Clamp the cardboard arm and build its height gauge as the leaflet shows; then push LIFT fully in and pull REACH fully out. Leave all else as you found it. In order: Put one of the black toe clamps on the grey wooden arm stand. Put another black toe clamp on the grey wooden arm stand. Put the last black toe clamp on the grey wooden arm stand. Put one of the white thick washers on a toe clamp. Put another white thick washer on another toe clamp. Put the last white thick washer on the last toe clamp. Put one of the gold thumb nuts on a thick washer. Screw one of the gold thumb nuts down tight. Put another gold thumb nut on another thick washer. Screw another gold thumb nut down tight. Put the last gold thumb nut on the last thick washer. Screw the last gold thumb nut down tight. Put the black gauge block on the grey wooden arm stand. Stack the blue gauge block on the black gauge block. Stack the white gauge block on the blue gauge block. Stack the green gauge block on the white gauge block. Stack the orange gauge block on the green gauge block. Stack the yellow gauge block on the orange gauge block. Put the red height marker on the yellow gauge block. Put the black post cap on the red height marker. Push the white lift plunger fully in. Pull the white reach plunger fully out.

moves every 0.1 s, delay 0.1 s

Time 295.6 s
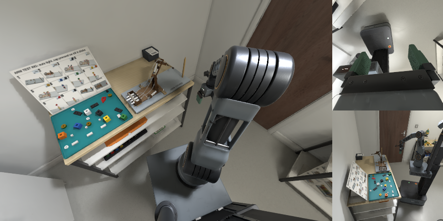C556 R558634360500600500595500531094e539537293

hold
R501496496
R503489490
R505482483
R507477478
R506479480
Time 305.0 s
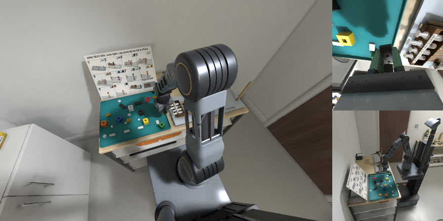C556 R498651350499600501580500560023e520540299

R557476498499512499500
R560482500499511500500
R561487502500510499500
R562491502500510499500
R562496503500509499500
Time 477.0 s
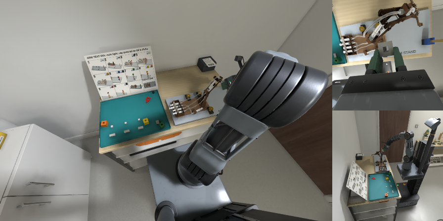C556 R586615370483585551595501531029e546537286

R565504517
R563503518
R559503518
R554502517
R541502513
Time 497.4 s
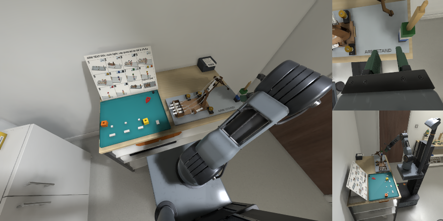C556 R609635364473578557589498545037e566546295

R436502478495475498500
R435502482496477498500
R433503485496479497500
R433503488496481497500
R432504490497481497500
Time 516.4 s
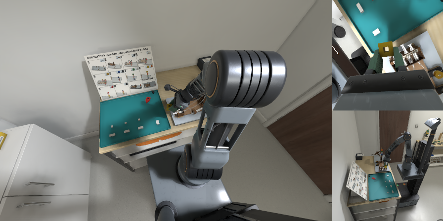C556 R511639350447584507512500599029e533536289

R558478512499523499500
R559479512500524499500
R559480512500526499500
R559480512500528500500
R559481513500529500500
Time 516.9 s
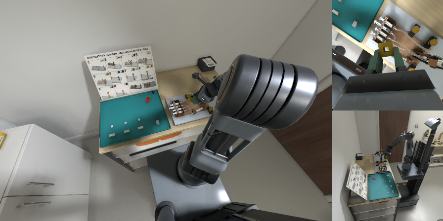C556 R541628356455585528554501584029e537535281

R559483514500531499500
R559486515500532499500
R560489516500531500500
R561491518500526500500
R562493519500519499500
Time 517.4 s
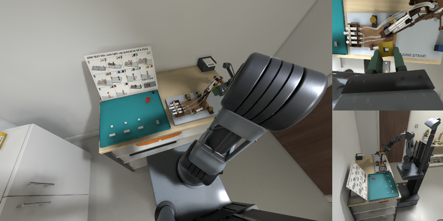C556 R572620364476584548590501544029e540535281

R562495520500512499500
R562496520500506500500
R561497520
R560497520
R557498520500501499500
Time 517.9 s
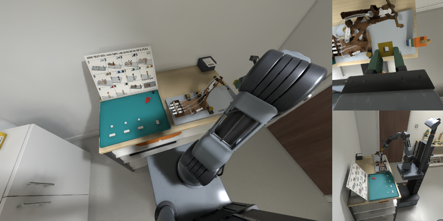C556 R604617375483585550595501531029e555541293

R551498518
R539498513
R526499509
R513500505501500500500
R504500502
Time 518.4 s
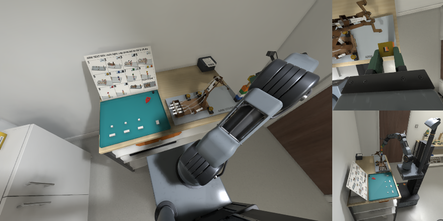C556 R624616382484585550595501530029e570552303

hold
hold
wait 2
R500501500
R500503501500500499500
R500505501
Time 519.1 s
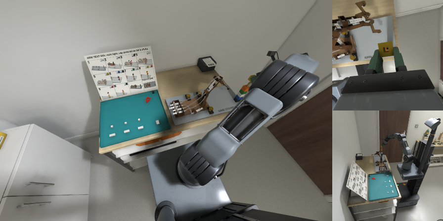C556 R625616383484585551595500530029e571553304

R499506500
R500506499
R500505500
R500505500
R500506500
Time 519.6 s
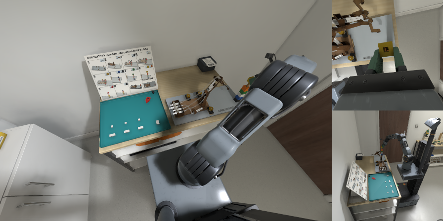C556 R625619383484585551595500530029e572553304

R500506500
R500506500
R500506500
R500506500
R500505500
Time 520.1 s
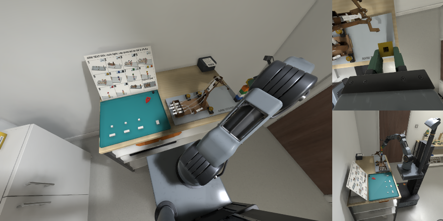C556 R625623383484585551595500530029e572554304

hold
hold
hold
R500506500
R500512500
R500513501
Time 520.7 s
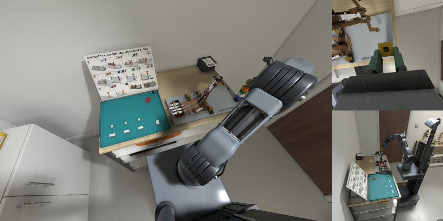C556 R625625383484585551595500530029e573554305

R500509500
R500505500
hold
hold
R500500500500499500514
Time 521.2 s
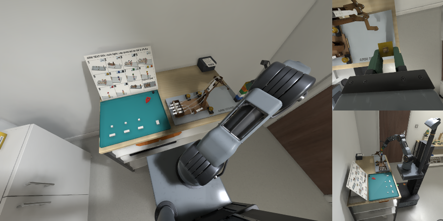C556 R625628383484585551595500530029e574555305

R500500500500499500511
hold
hold
hold
hold
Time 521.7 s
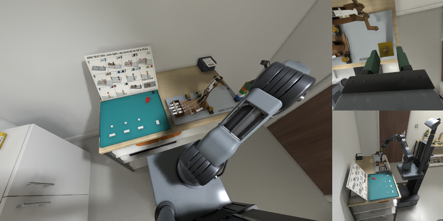C556 R625628383484585551595500531040e574555306

hold
hold
R503497490
R505494479
R504491475500501500500
R498492479499502500500
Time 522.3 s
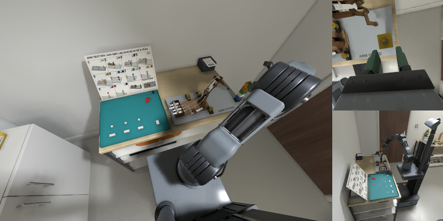C556 R626627377484585551595500531040e573554303

R484490480497503499500
R469489478494505498497
R454488478492507498500
R445490480491509499500
R440493484491509499500
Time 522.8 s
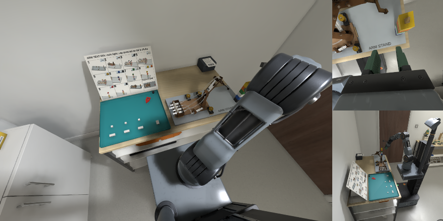C556 R612621365491589545598499521038e561543294

R438496488492508499500
R437500493492507500500
R436503497492507500500
R437506501493507500500
R437509504494506500500
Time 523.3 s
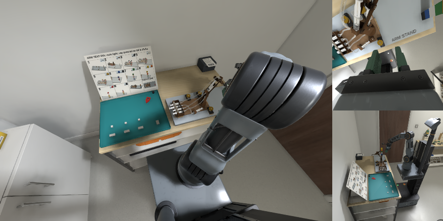C556 R579621360498595532600499507037e541535282

R437511508494506501500
R437513511494506501500
R438515513494506501500
R439517514494505501500
R440519517495505501500
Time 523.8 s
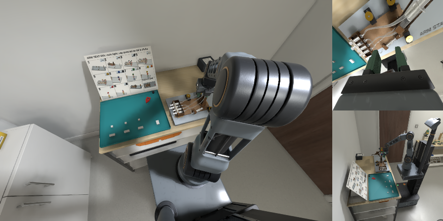C556 R544629364502598521600499495037e534535283

R441520518495506501500
R441521520495506502500
R441522521495505502500
R443523522495505502500
R443524521495505502500
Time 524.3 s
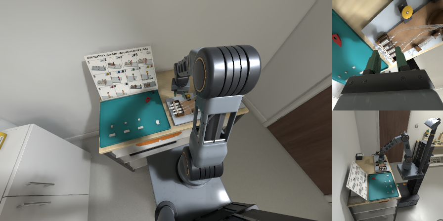C556 R517638372502599512599499486037e529539297

R444525522495506502500
R444525522495506502500
R444526522496505502500
R444526520496504502500
R446524518497503501500
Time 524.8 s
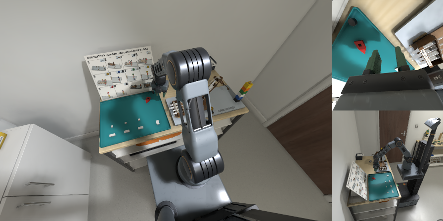C556 R485652384501600502597500476037e512554319

R450521515498502501500
R462516509
R473511505500501501500
R486505502
hold
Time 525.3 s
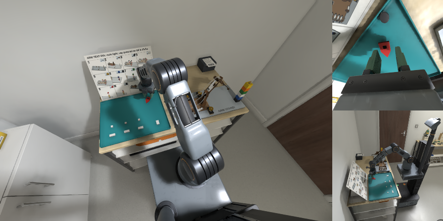C556 R467660387500600500596500473037e503565326

R499500500
hold
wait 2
R499511500
R498522500
R498525501
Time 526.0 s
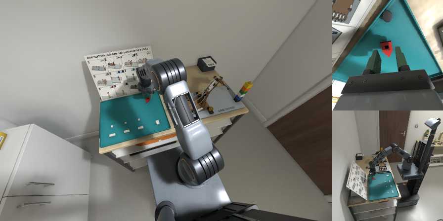C556 R467661388500600500596500473037e502566326

R499519501
R500511500
hold
hold
hold
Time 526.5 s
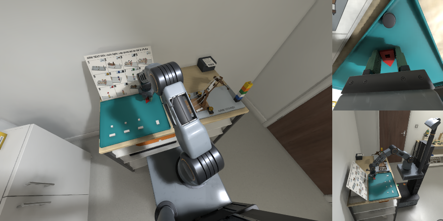C556 R466669388500600500596500473037e501570329

R500501500500499500463
hold
hold
hold
hold
hold
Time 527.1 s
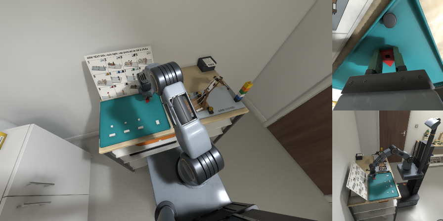C556 R466669388500600500597500474029e501570329

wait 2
R500491500
R502482499
R510478498500501500500
R521481496500503500500
R534479493499508500500
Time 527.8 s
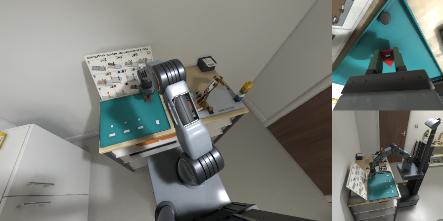C556 R469662387500600500596500473029e503566327

R545474491499515500500
R551470491500522500500
R553470492500527500500
R553469492499530499500
R552469493499530499500
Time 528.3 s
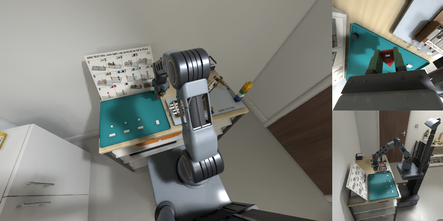C556 R493648383499600500581501441029e516552318

R553469493500530499500
R553469494500529500500
R554469495499529500500
R554469495499528499500
R554469496500528499500
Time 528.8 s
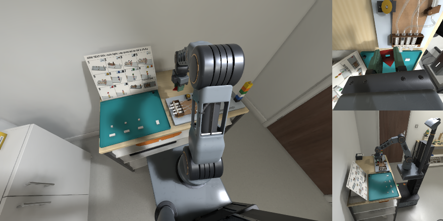C556 R524630380499600500535500406029e531542306

R554470497500528499500
R555471498499529499500
R556471499499529499500
R556472499500529500500
R556474500500530500500
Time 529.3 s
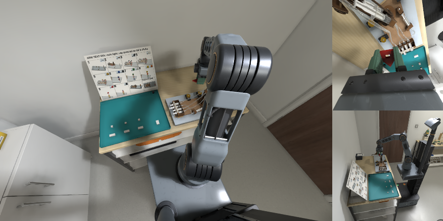C556 R550616380499600500489499401029e537540301

R557477501500531499500
R558480502499532499500
R557485503500532500500
R557489504500533500500
R558495504500533499500
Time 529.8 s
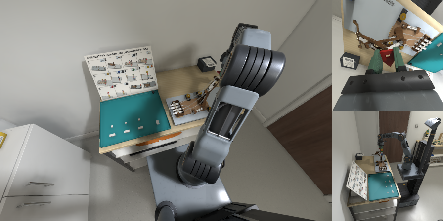C556 R580606381499600500436499423029e547543304

R559501504500532499500
R559510505500529499500
R558518505500524499500
R554526504500517499500
R546528503500510500500
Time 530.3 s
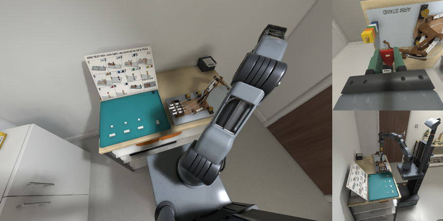C556 R613611385499600499406499467029e565557316

R534525502
R522518502500501499500
R510509501
hold
hold
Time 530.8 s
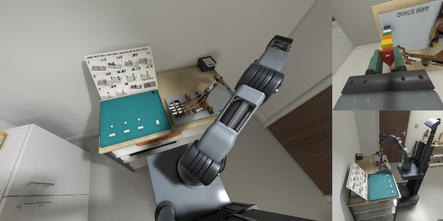C556 R624619385500600499404499471029e572565319

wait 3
R500501501
R499502501501500500500
R499504501
R499505500
R500506500
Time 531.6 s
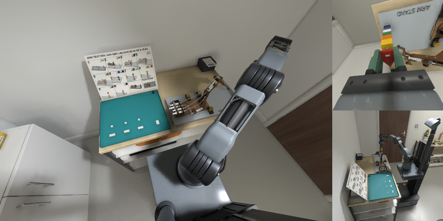C556 R624620386500600500404500471029e572565319

R500506500
R500506500
R500506500
R500506500
R500506500
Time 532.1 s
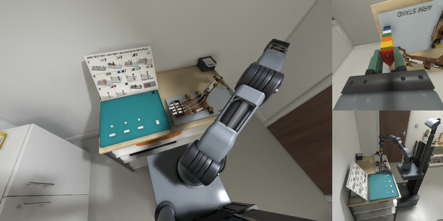C556 R624623386500600500404500471029e572565319

R500505500
hold
R500500501
hold
hold
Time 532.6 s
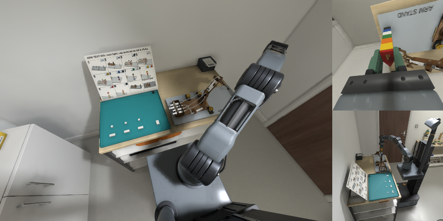C556 R624624386500600500404500471029e572565320

R500499501
hold
hold
R500499501500500500514
R499499501500500500511
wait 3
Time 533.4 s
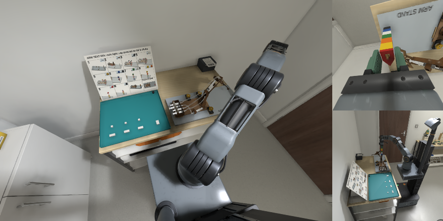C556 R623624386499600500404499471038e572565320

hold
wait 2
R500488500
R498476500500499500500
R488470501500492500500
R475471503500484500482
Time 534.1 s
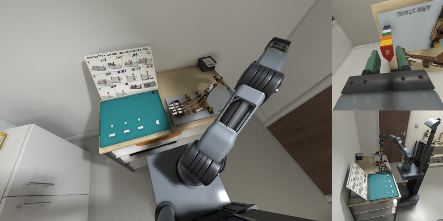C556 R623618386500600500405500469040e571563319

R461476504500474500500
R451481505500466500500
R445487506500462500500
R443492506500461500500
R442497506500463501500
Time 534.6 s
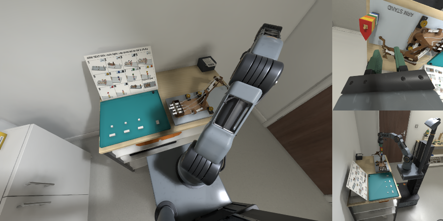C556 R602608387500600500430500428027e560553315

R440500507500464501500
R440504507500466500500
R439507507500466500500
R440510507500467501500
R440513507499468501500
